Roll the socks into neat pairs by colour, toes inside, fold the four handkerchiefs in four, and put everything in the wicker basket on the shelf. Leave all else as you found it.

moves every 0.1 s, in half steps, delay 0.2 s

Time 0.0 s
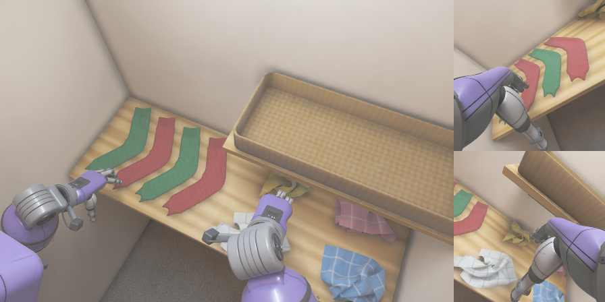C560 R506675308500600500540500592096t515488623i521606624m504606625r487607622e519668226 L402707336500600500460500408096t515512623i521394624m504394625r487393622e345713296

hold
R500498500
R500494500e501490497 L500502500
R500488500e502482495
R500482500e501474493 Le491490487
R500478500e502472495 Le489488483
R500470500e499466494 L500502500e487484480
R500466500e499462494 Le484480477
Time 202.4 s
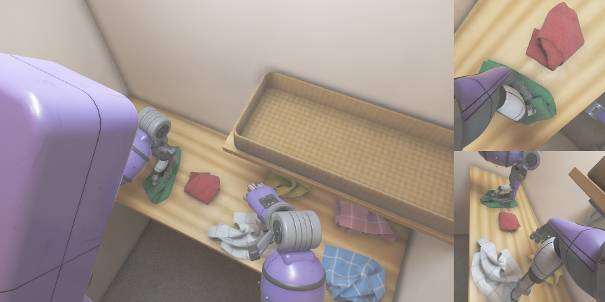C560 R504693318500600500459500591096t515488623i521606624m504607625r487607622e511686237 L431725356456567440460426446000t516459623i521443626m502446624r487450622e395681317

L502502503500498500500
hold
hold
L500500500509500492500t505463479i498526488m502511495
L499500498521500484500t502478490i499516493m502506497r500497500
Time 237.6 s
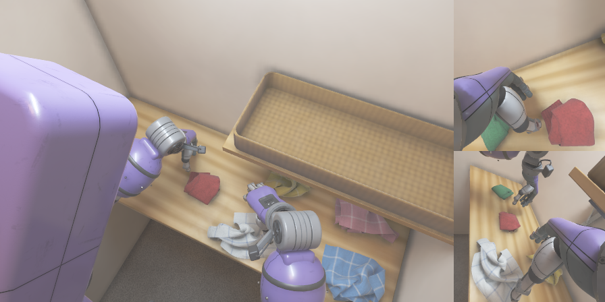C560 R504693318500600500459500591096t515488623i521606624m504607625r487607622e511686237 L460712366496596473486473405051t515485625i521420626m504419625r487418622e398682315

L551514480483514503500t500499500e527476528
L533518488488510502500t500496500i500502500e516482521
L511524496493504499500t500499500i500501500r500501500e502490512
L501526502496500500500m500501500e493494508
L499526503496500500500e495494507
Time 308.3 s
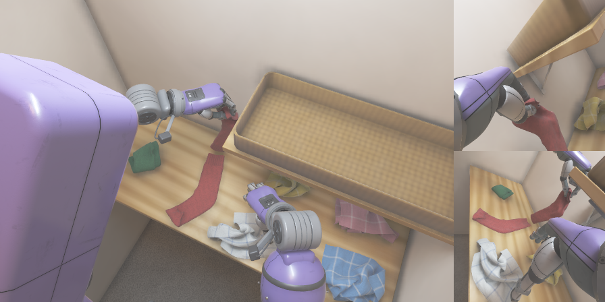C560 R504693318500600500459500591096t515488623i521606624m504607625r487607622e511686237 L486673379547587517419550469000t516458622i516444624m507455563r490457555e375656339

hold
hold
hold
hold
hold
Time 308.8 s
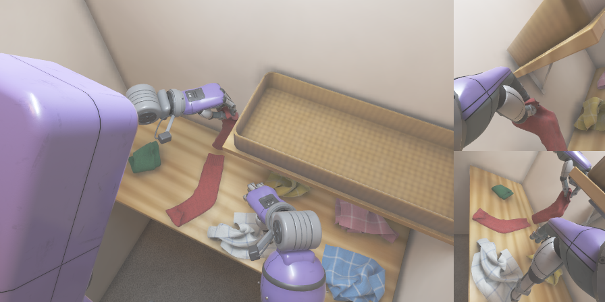C560 R504693318500600500459500591096t515488623i521606624m504607625r487607622e511686237 L486673379547587517419550469000t516458622i516444624m507455563r490457555e375656339

hold
hold
hold
hold
hold
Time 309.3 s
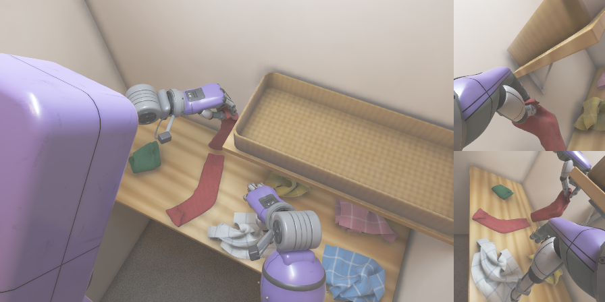C560 R504693318500600500459500591096t515488623i521606624m504607625r487607622e511686237 L486673379547587517419550469000t516458622i516444624m507455563r490457555e375656339

hold
hold
hold
hold
hold
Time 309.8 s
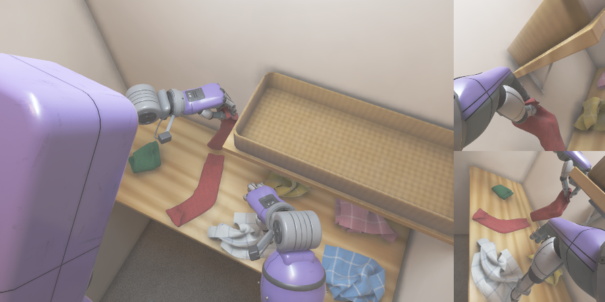C560 R504693318500600500459500591096t515488623i521606624m504607625r487607622e511686237 L486673379547587517419550469000t516458622i516444624m507455563r490457555e375656339

hold
hold
hold
hold
hold
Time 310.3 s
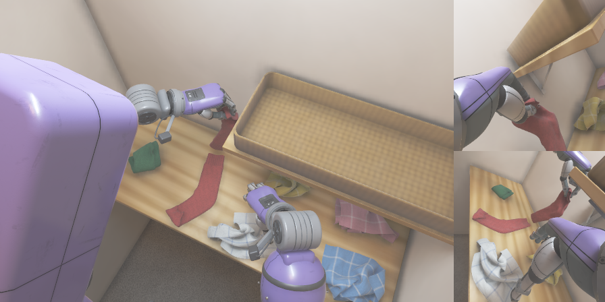C560 R504693318500600500459500591096t515488623i521606624m504607625r487607622e511686237 L486673379547587517419550469000t516458622i516444624m507455563r490457555e375656339

hold
hold
hold
hold
hold
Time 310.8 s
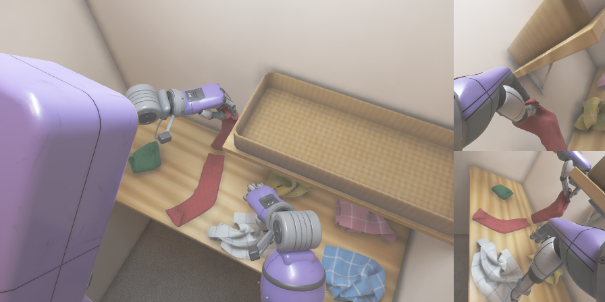C560 R504693318500600500459500591096t515488623i521606624m504607625r487607622e511686237 L486673379547587517419550469000t516458622i516444624m507455563r490457555e375656339

hold
hold
hold
hold
hold
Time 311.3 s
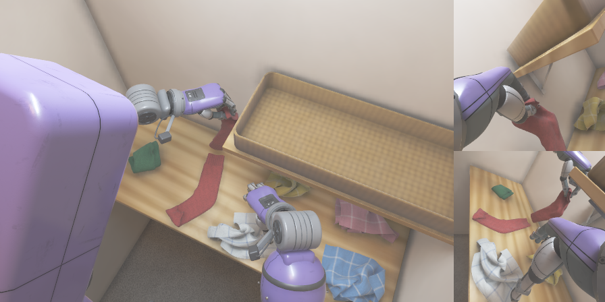C560 R504693318500600500459500591096t515488623i521606624m504607625r487607622e511686237 L486673379547587517419550469000t516458622i516444624m507455563r490457555e375656339

L505512502
L509526504
L510534506
L508532502
L501524490
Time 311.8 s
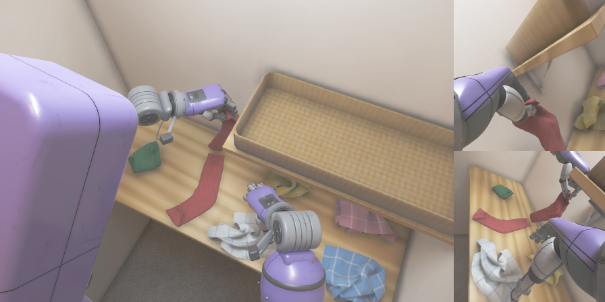C560 R504693318500600500459500591096t515488623i521606624m504607625r487607622e511686237 L487677380547587517419550469000t516458622i516444624m507455563r490457555e377658338

L494516478
L488510470
L488510470
L488512470
L488514467
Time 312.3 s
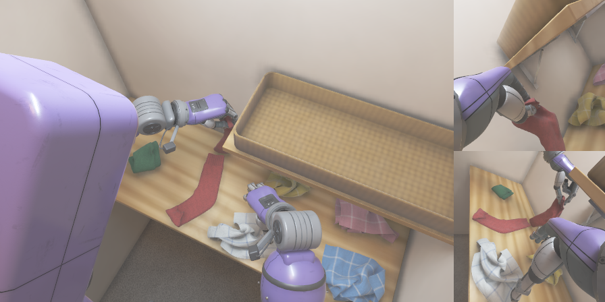C560 R504693318500600500459500591096t515488623i521606624m504607625r487607622e511686237 L487681377547586517419550469000t516458622i516444624m507455563r490457555e375661336

L487518466
L487526464
L487530461500498500500
L487532461
L487530466500498500500
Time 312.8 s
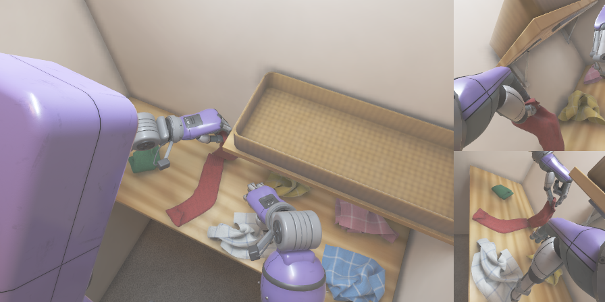C560 R504693318500600500459500591096t515488623i521606624m504607625r487607622e511686237 L483686367547587518419550469000t516458622i516444624m507455563r490457555e370666329

L488528470
L488528470500498500500
L486530471
L488528470500498500500
L489526472
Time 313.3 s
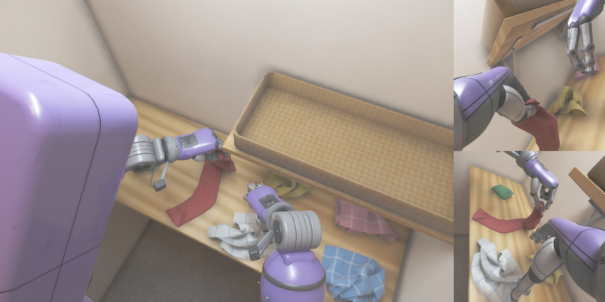C560 R504693318500600500459500591096t515488623i521606624m504607625r487607622e511686237 L480694359547586519420550468000t516458622i516444624m507455563r490457555e366672321

L494518481
hold
L500500500
hold
hold
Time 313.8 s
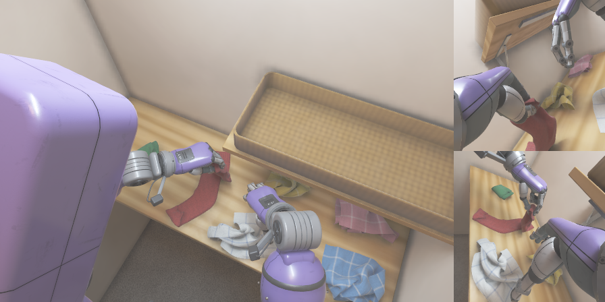C560 R504693318500600500459500591096t515488623i521606624m504607625r487607622e511686237 L478698354547586519420550467000t516458622i516444624m507455563r490457555e365674317

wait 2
L489512493500496500500
L475522484500494500500
L469530478500494500500
L469530478500494500500
L470528480500494500500
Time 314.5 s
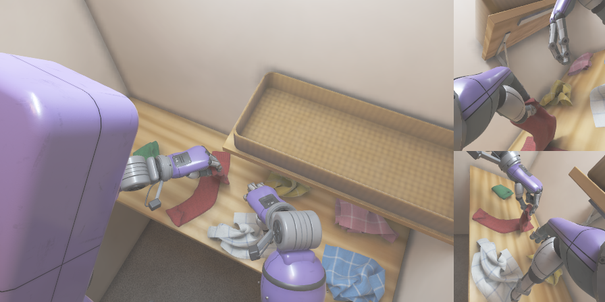C560 R504693318500600500459500591096t515488623i521606624m504607625r487607622e511686237 L475701352546586520421550465000t516458622i516444624m507455563r490457555e363675314

L469530478500492500500
L472530479
L475530475502494499500
L473530476502494499500
L474532474501494497500
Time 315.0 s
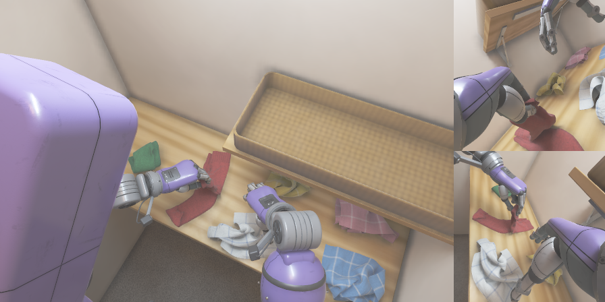C560 R504693318500600500459500591096t515488623i521606624m504607625r487607622e511686237 L468708347545586523423551461000t516458622i516444624m507455563r490457555e357678303

L475530475502496496500
L476528477502496496500
L483518487
L493508495
hold
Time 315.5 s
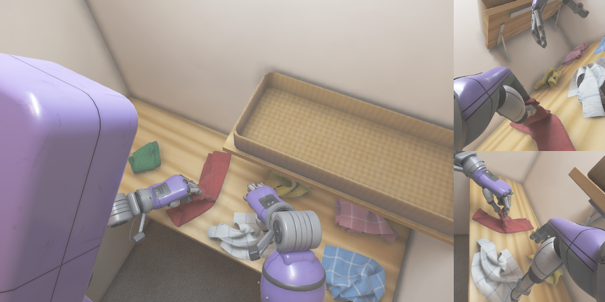C560 R504693318500600500459500591096t515488623i521606624m504607625r487607622e511686237 L461716341546585526426553458000t516458622i516444624m507455563r490457555e352680289

hold
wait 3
L492508491502500499500
L482518480502500496500
L477524476503500494500
L477524476503500494500
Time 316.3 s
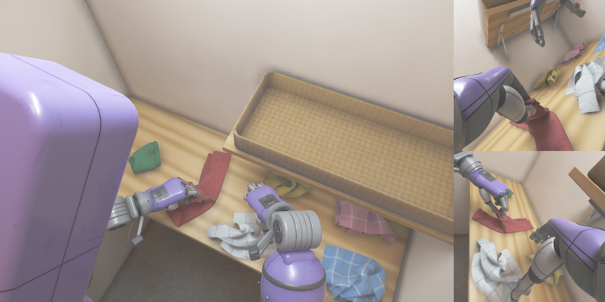C560 R504693318500600500459500591096t515488623i521606624m504607625r487607622e511686237 L460717339547584527426554459000t516458622i516444624m507455563r490457555e352680288

L479522480503500494500
L481522483503500494500
L483522482503500494500
L484522484503500494500
L490514490
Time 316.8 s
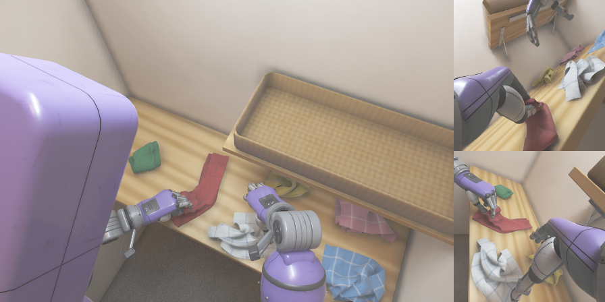C560 R504693318500600500459500591096t515488623i521606624m504607625r487607622e511686237 L454723334552580529430560461000t516458622i516444624m507455563r490457555e349679278

hold
hold
hold
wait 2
L502500499498500504500
L504502495494500510500
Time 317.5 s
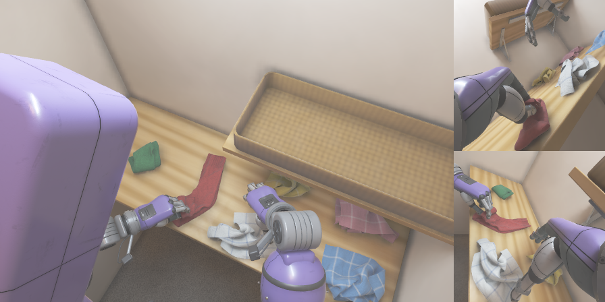C560 R504693318500600500459500591096t515488623i521606624m504607625r487607622e511686237 L453725332554579530431561461000t516458622i516444624m507455563r490457555e348679276

L506502494493500513500
L506504494493500513500t505466480i508536478
L502502496493500513500t504472486i506530485r500499500
L501500497493500511500t503476489i505526488
L501498502494500510500t502483493i504519492m500500502r500501502
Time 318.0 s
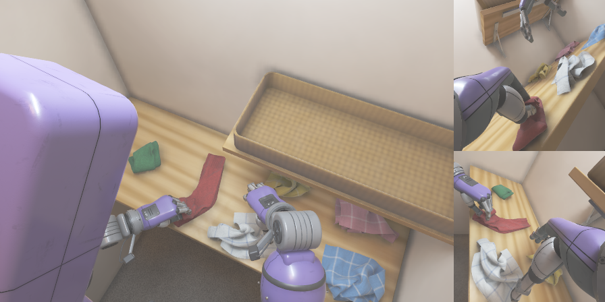C560 R504693318500600500459500591096t515488623i521606624m504607625r487607622e511686237 L454726331545585526426552458000t516458622i516444624m507455563r490457555e349679279

L501498502494500510500t500496498i501506497m500500504r500503506
L503498501494500510500t499509501i499494500m500501510r500501507
L502498499494500510500t499507502i499496501r500502508
L501496502t500513501i499490501m500500504
L500496500496500505500t500506501i499495501m500500502r500501504
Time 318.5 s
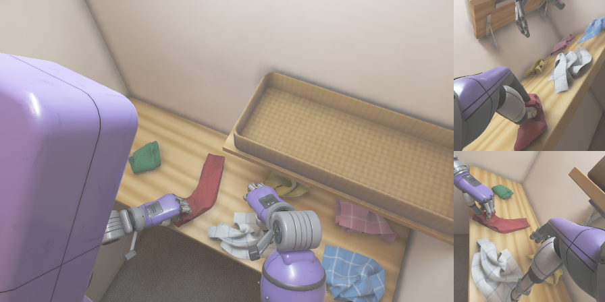C560 R504693318500600500459500591096t515488623i521606624m504607625r487607622e511686237 L454726331538590522422544456000t515462623i516442624m507456569r490459561e349678282

L500494500498500504500t500507500i499493500m500500502
L500494500498500505500t500501500i500499500
L500494500498500505500t500505500i500495500
L500496500498500504500
hold
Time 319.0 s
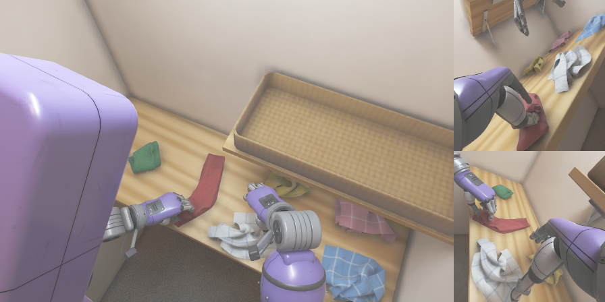C560 R504693318500600500459500591096t515488623i521606624m504607625r487607622e511686237 L454725331533592519420539455012t515472624i515434625m507456574r490460566e349678285

hold
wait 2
L494484501t500502500i500498500
L488470502
L484464504t500504500i500496500
L484466504t500502500i500499500e479480519
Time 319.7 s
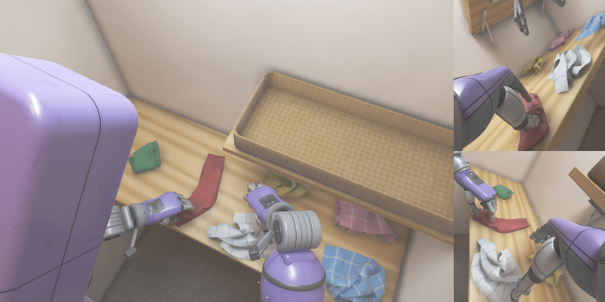C560 R504693318500600500459500591096t515488623i521606624m504607625r487607622e511686237 L453722331533593519419538455018t515477624i515430626m507456574r490460566e347677286

L486464503t500504500i500497500
L488466502
L492478502
Li500499500
hold
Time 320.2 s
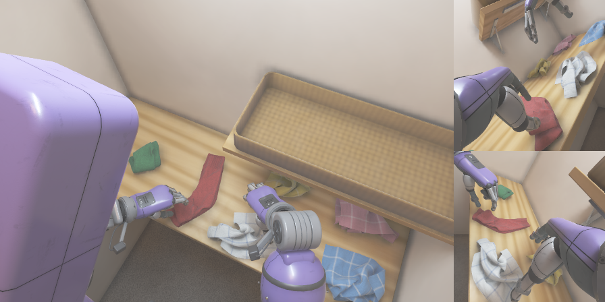C560 R504693318500600500459500591096t515488623i521606624m504607625r487607622e511687237 L449714332533593519419538455025t515481624i515426626m507456574r490460566e342672289

hold
Lt500501500i500498500m500500501
Lt500507501i501490501m499499511r500501505
Lt500518501i503480501m498491532r499499525
Lt500526500i505477500m497462547r498473550
Lt501524498i505479498m498441539r498445550
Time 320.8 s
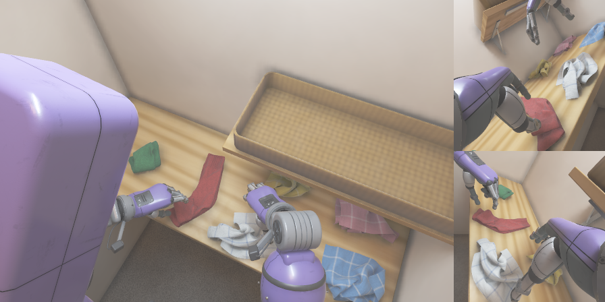C560 R504693318500600500459500591096t515488623i521606624m504607625r487607622e511687237 L449713332533593519419538455037t515488625i516415627m506456587r490461574e342672289

Lm499446519r498436529
Lm500473502r500462507
Lm500489499r500482498
Lr500492499
hold
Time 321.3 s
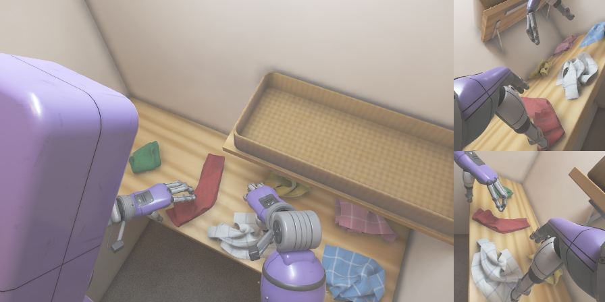C560 R504693318500600500459500591096t515488623i521606624m504607625r487607622e511687237 L449713332533593519419538455096t516512623i521397625m504397625r488399622e342672289

hold
hold
Le505506488
Le514518464
Le524528445
Le533532436
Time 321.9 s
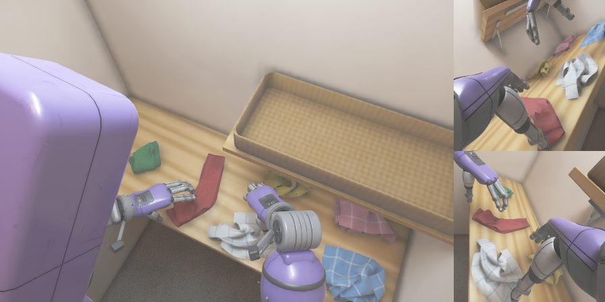C560 R504693318500600500459500591096t515488623i521606624m504607625r487607622e511687237 L449713332533593519419538455096t516512623i521397625m503394625r488393622e343673289

Le539532434
Le543530434
Le549530433
Le553526435
hold
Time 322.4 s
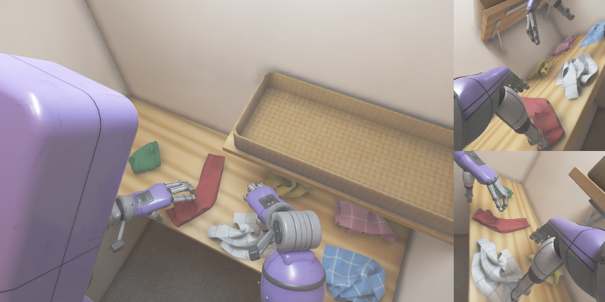C560 R504693318500600500459500591096t515488623i521606624m504607625r487607622e511687237 L449713332533593518419538455096t516512623i521397625m503394625r488393622e353682270

Le518506483
hold
hold
hold
hold
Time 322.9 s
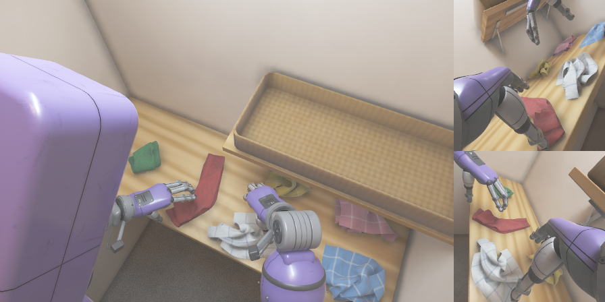C560 R504693318500600500459500591096t515488623i521606624m504607625r487607622e511686237 L449713332533593519419538455096t516512623i521397625m503394625r488393622e358684264

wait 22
L500504500498498501500t500497501i500501500m501504500r500504500
L497510499499496503500t499493501i500502500m501503500r500503500
L497512499499496503500i500503500m500505500r500504500
L497512499500496500500t500493500i500500499m500505500r500504500
L499512498500496500500t500496500i500498499m500505500r500504500
L497514499498496501500t500494500i500500498m500505500r500506500
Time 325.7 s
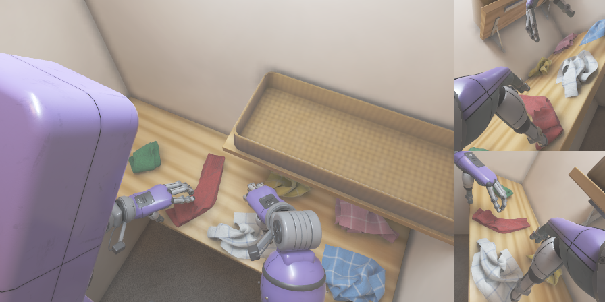C560 R504693318500600500459500591096t515488623i521606624m504607625r487607622e511687237 L449715332531593519420537453091t515506624i521402627m504397625r488396622e359684263

L497512499498496501500t500495500i500503498m500505500
L498512501499496503500t500494500i500494498m500507500r500506500
L500512500501496502500t500494500i500491498
L499512498500496500500t500494500i500491499m500507500r500507500
L497512499498494501500t500494500m500505500r500510500
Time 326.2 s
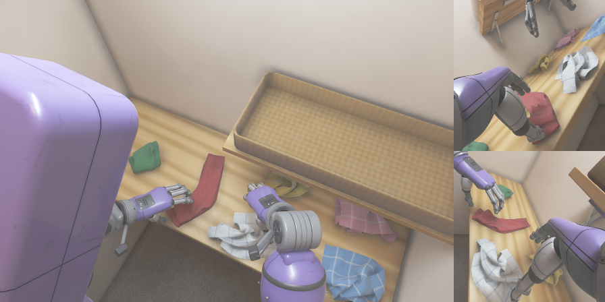C560 R504693318500600500459500591096t515488623i521606624m504607625r487607622e511686237 L448718332530594519421535449078t515497624i521402626m504407625r488405622e361684260

L497512499t500495500m500507500r500506500
L497512499499496503500t500495500r500505500
L499512498t500495500m500505500r500505500
L500516500500496500500m500505500
L500520500500498500500t500497500i500506501m500501500r500497500
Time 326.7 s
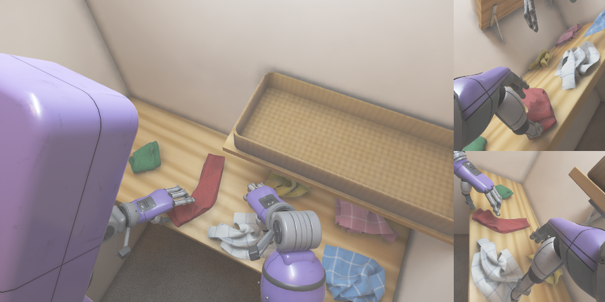C560 R504693318500600500459500591096t515488623i521606624m504607625r487607622e511687237 L447721332528594520423534446069t515489624i521396625m504415625r488414622e363685258

L500522500t501483498i500515503m500505499r500496500
L500520500t500498500i500507500m500503500r500504500
L500520500i500507499r500505500
L500520500i500506499
L500512500i500511499r500503500
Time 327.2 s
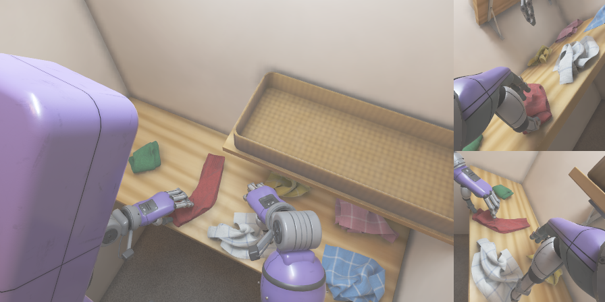C560 R504693318500600500459500591096t515488623i521606624m504607625r487607622e511687237 L447726332528594520424534445050t515479624i521407626m504421625r488417622e363685258

Li500512500
Lt501489499i500505500m500504499
L500506500t502473494i500511500m500510498r500502500
Lt504459486i500518498m500515497r500503500
Lt503470489i500518497m500513498r500505500
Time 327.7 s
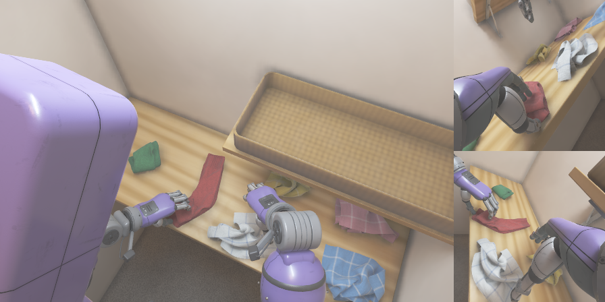C560 R504693318500600500459500591096t515488623i521606624m504607625r487607622e511687237 L447728332527594520423534445042t516479624i521419625m504423625r488421622e363685258

Lt498523505i500497500m500494502r500501500
L500500500t497535509i500494501m500492502r500502500
Lt497538508i500493502m500491502
Lt499513502i500498501m500498501
L500504500i500501500
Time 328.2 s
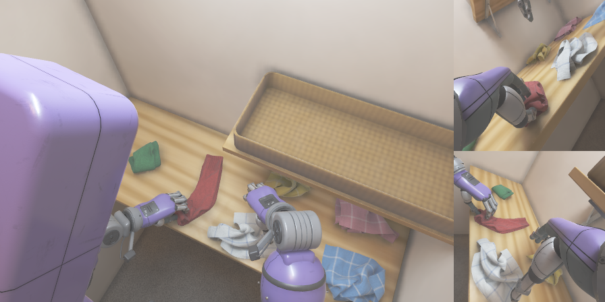C560 R504693318500600500459500591096t515488623i521606624m504607625r487607622e511686237 L448728332528594520424534445034t515476623i521427625m504427625r488425622e363685258

Lm500501500
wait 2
Lt500499500i500501500m500501500r500502500
Lt501490498i500506499m500504499
Lt501479495i500512497m500507498
Lt502474492i500515496m500508497
Lt499507502i500496501m500499501
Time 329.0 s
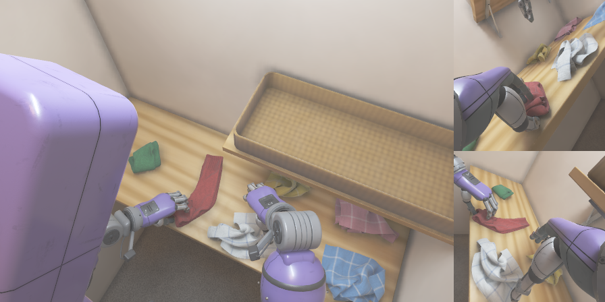C560 R504693318500600500459500591096t515488623i521606624m504607625r487607622e511687237 L448728332527594520423534445031t516475623i521430625m504428625r488428622e363685258

hold
L500502500t499519505i500492503m500498502r500503500
Lt500506501i500499500
L500504500t500501501i501500500m500501500r500505500
Lt500493499i500505499m500502499r500505500
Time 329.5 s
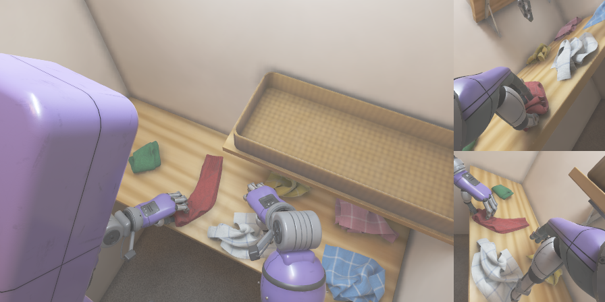C560 R504693318500600500459500591096t515488623i521606624m504607625r487607622e511686237 L448729332528594520424534445029t515474624i521429625m504429625r488428622e363685258

Lt501483496i500509498m500504498
Lt502474491i499515496m500507497
Lm500507498r500502500
Lt499515504i500495502m500499502r500498500
Lt499520505i501494502m500496502
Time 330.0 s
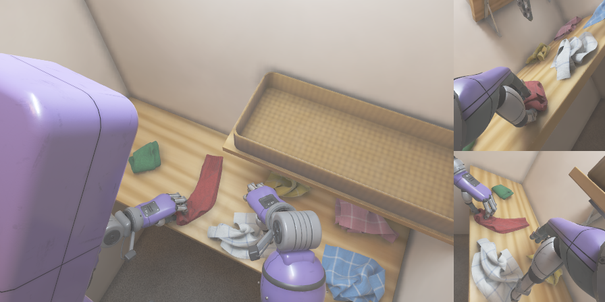C560 R504693318500600500459500591096t515488623i521606624m504607625r487607622e511687237 L448729332528594520423534445008t516459621i521438623m504435624r488435622e363685258

Lt499522505i501493502m500495502
Lt500509502i500497501m500498501
Lt500506501i499500500
Li500501500m500501500
Li500501500
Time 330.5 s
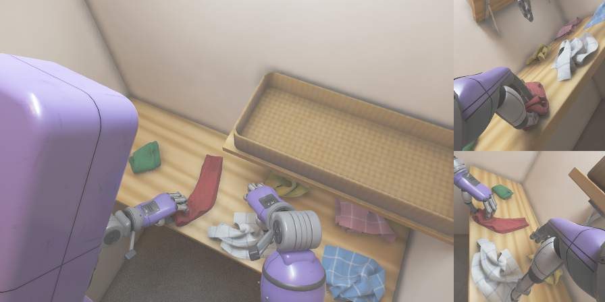C560 R504693318500600500459500591096t515488623i521606624m504607625r487607622e511686237 L448728332528594520424534445025t515472624i521432626m504432626r488433622e363685258

hold
Lt500506501
L500504500t500502501i500502500m500501500r500504500
Lt500493498i500506498m500503499r500506500
Lt501483495i500511497m500506498r500506500
Lt502476492i499514496m500507497r500504500
Lt502483494i500509497m500505498
Lt499511504i500495502m500498502r500499500
Lt500507503i500498501m500498502r500502500
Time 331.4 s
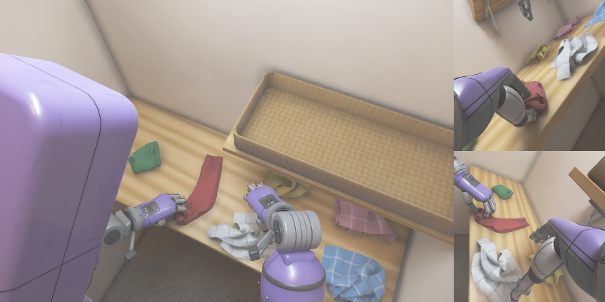C560 R504693318500600500459500591096t515488623i521606624m504607625r487607622e511687237 L448729332528594520423534445005t516460621i521441624m504439623r488439622e364685258

L501500502t500496499i500504499m500501500
Lt500500501i500502500m500503500r500501500
Lt500492498i500503499m500502499r500502500
Lt500504502i500498501m500499501r500499500
Lt500499500i500501500m500501500r500502500
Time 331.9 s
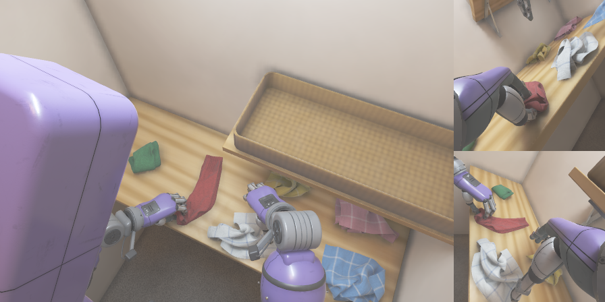C560 R504693318500600500459500591096t515488623i521606624m504607625r487607622e511686237 L448729332528594520423534445007t515462623i521441624m504439624r488441622e364685258

Lt501488496i500507498m500504499r500502500
L503500501t500499500i500502500m500503500r500502500
Lt501493498i500503499m500502499r500502500
Lt502480492i499512496m500505498
Lt500501501i500502501m500502501r500500499
Lt500492497i500505498m500502499r500502499
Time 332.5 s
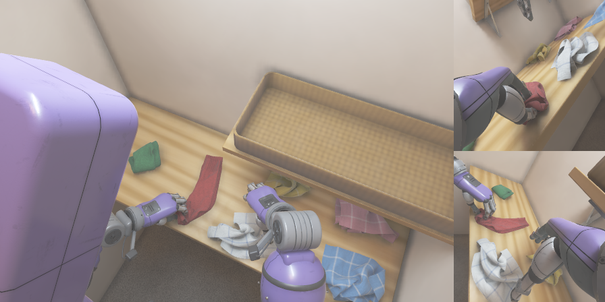C560 R504693318500600500459500591096t515488623i521606624m504607625r487607622e511686237 L448729332528594520423534445005t516461623i521441625m504441625r488443622e364685258

Lt499504501i500499500m500500501r500499500
Lt500494498i500505498m500502499r500502500
Lt501483493i499512496m500506498r500503500
Lt500498501i500503501m500504500
Lt499503501i500499500m500505500r500505500
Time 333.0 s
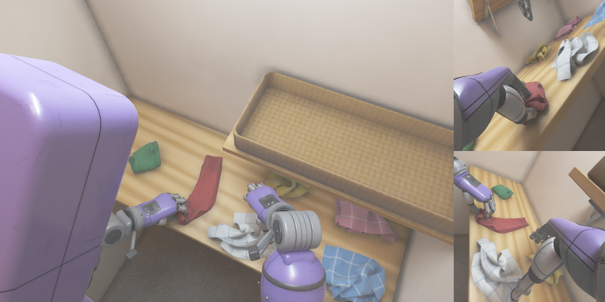C560 R504693318500600500459500591096t515488623i521606624m504607625r487607622e511687237 L448729332528594520423534445006t515462624i521441625m504441625r488444622e364685258

Li500499500m500505500r500504500
Lm500506499r500505500
Lm500506500r500504500
Lm500506500
L501500502t500496499i500501500m501505499r500499500
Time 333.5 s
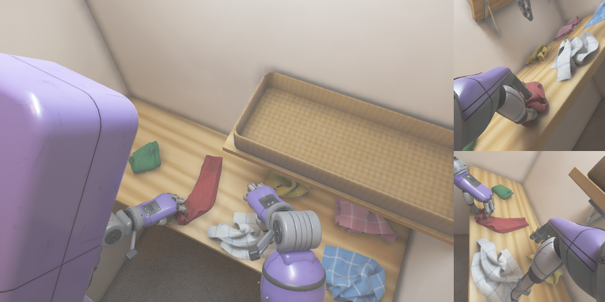C560 R504693318500600500459500591096t515488623i521606624m504607625r487607622e511686237 L448729332528594520423534445006t515465625i521440626m504447626r488451622e364685258

L504494502495500507500t502478492i499511496m501507495
L507484505487498517500t504463482i499520491m501511492r500499500
L510478506482498522500t506455474i499525488m501515491e542520522
L511476507483498523500e533518541
L511480507483498523500m503514492e525516560
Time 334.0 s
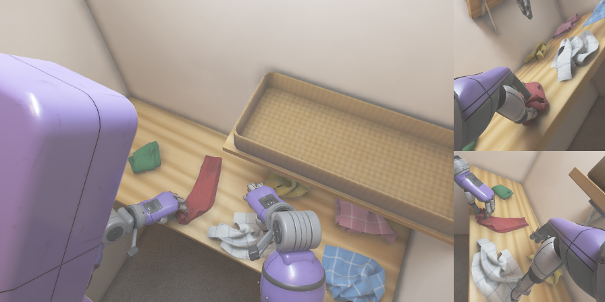C560 R504693318500600500459500591096t515488623i521606624m504607625r487607622e511687237 L449728333523596516422528444001t515462624i521443625m503448626r488451622e367687259

L513484511483496523500m501516491e523512570
L513488511482496524500e533512566
L513490511483498523500e544510558
L515492510482498522500t506459474i500525488e543508560
L515490510482498522500r500501500e536502572
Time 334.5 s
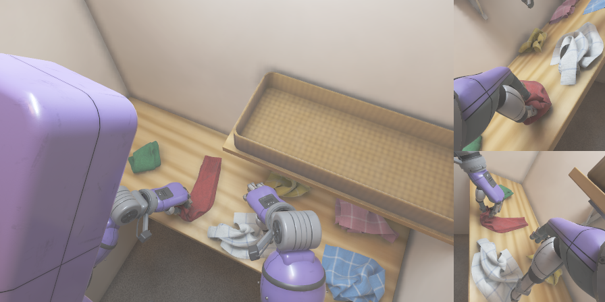C560 R504693318500600500459500591096t515488623i521606624m504607625r487607622e511686237 L451723334502600502420503439000t516460624i520442625m504448626r488451622e375691273

L516488512483498523500e540498574
L515490510483498523500e541494569
L515494510481498522500e539490570
L512498514481496522500e534484573
L512500514482496522500e530480570
